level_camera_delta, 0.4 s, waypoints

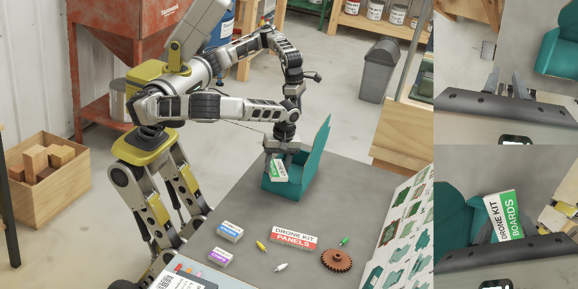R 278 917 1360, -1 100 -1, -99 -1 -11, 53. L 384 878 1687, 23 97 -11, -44 0 -90, 29. Base. Camera 1020, 5 53 85, 100 -9 0

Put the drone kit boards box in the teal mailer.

R563504580501557500490 L500500500500500500500 B500500499
